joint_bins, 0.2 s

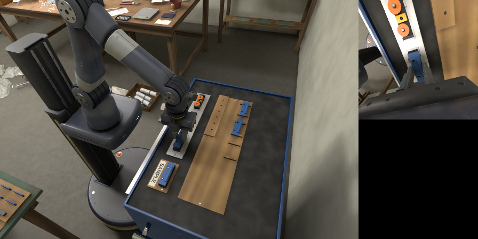R joints 5 26 97 0 57 85, 458 -35 44, 0 0 -100, 100 1 0, 25. Torso joints 541. Base. Camera 679 -470 678, -30 60 -74, 92 38 -7

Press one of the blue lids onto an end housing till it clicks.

129 127 130 128 127 127 32 128 128 128 128
